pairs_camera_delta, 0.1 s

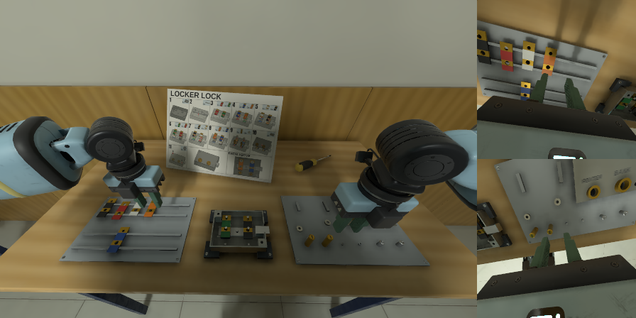R 242 149 354, 0 76 64, 100 0 1, 29. L -245 121 443, 0 77 64, 100 0 -1, 34. Base. Head 0 40. Camera 445, 0 -77 -64

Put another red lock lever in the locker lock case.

R: position x=+0 y=+0 z=+0 | L: position x=-52 y=-6 z=+8 rotation rx=+0.0 ry=-0.7 rz=+0.1 | base forward=+0 left=+0 turn_left=+0.0
